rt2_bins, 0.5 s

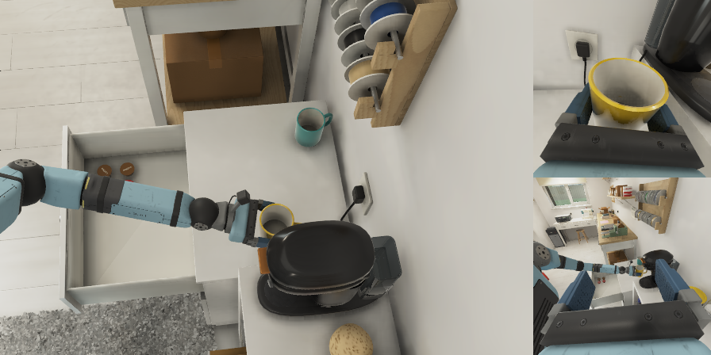R 399 -59 719, 22 97 -7, 97 -22 12, 94. L 659 451 200, 96 -23 -14, -23 -97 0, 77. Camera 525 -19 1515, 9 41 -91, 99 -12 4

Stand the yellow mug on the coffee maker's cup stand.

0 128 128 128 128 128 128 0 107 106 180 128 127 60 74
